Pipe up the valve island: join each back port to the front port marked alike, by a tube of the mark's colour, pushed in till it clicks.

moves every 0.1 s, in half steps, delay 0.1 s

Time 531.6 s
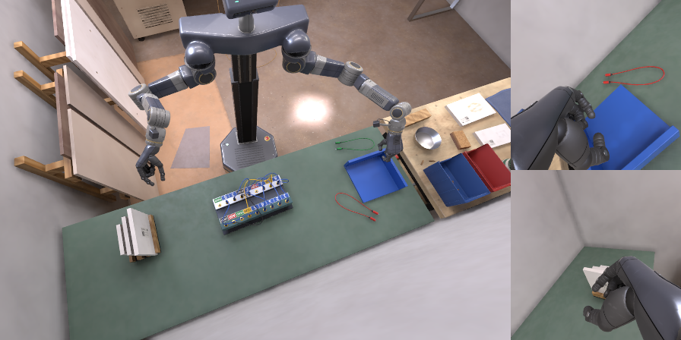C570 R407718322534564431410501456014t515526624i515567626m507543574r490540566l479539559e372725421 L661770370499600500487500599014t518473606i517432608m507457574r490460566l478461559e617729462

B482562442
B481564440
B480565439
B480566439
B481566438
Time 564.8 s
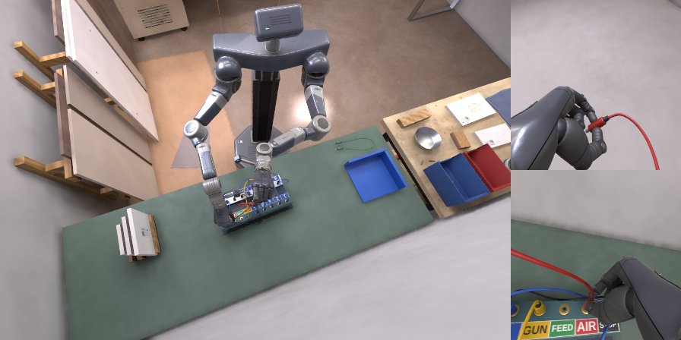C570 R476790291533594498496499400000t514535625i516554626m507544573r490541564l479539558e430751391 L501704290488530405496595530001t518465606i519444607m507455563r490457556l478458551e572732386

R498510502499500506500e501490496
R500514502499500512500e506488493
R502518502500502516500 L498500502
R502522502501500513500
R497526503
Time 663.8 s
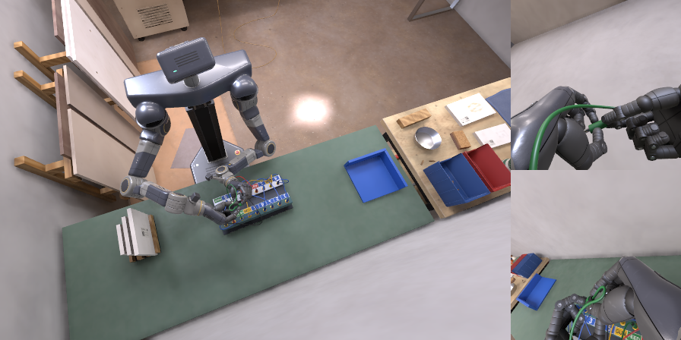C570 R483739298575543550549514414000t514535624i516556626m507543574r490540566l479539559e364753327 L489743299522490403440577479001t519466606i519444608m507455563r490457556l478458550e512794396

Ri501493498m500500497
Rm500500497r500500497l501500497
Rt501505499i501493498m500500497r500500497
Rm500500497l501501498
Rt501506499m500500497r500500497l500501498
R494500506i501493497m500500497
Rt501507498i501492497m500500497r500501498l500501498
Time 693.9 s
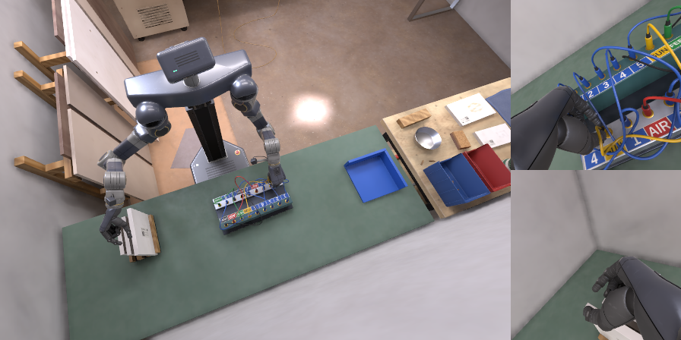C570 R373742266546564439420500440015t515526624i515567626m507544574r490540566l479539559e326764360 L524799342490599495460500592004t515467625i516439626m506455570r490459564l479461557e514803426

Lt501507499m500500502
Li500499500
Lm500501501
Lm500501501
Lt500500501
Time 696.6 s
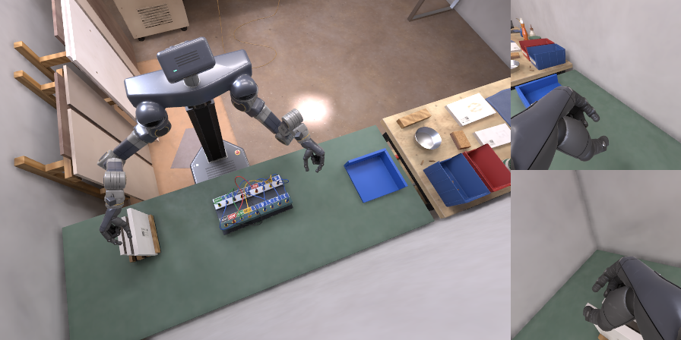C570 R373743266546564439420500440015t515526624i515567626m507544574r490540566l479539559e326764360 L569742340499569428400504506015t515474625i515432626m507456574r490459566l479461559e539780408

L541504499487480507500
L522506501494490503500
L508504502497496501500
L501500503
hold
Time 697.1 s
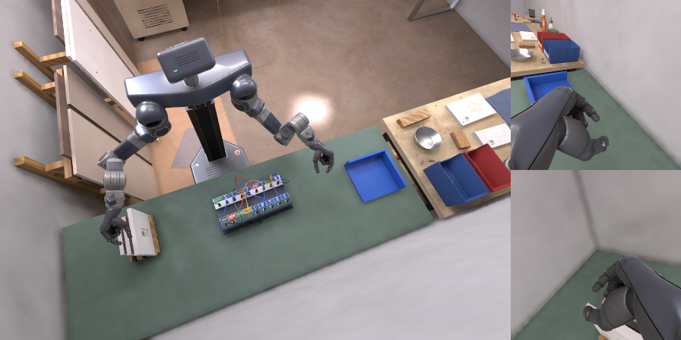C570 R373742266546564439420500440015t515526624i515567626m507544574r490540566l479539559e326764360 L576743339503565424400500496015t515474625i515432626m507456574r490459566l479461559e537782409

hold
hold
hold
L495496502
L495494502
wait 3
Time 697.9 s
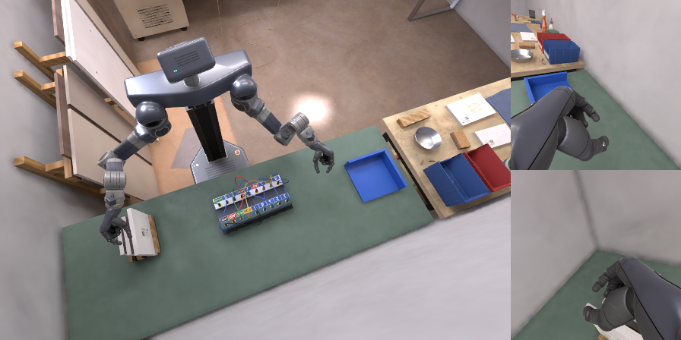C570 R373742266546564439420500440015t515526624i515567626m507544574r490540566l479539559e326764360 L576742339504565424400500496015t515474625i515432626m507456574r490459566l479461559e537781409

hold
hold
hold
L496498503
hold
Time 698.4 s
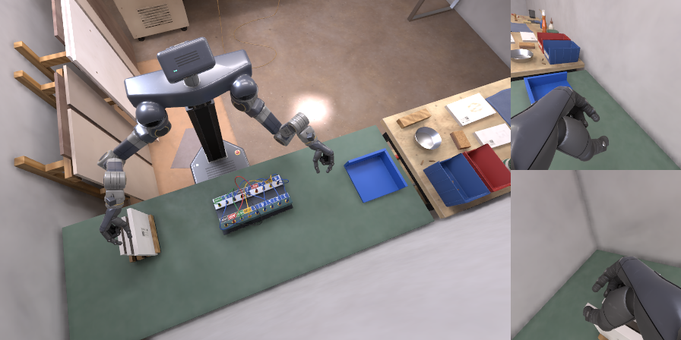C570 R373742266546564439420500440015t515526624i515567626m507544574r490540566l479539559e326764360 L576742339504565424400500496015t515474625i515432626m507456574r490459566l479461559e537781409

hold
hold
hold
hold
hold
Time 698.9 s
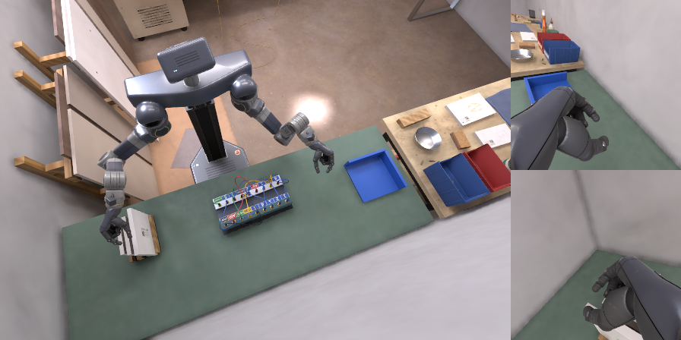C570 R373742266546564439420500440015t515526624i515567626m507544574r490540566l479539559e326764360 L576742339503565424400500496015t515474625i515432626m507456574r490459566l479461559e537781409

done
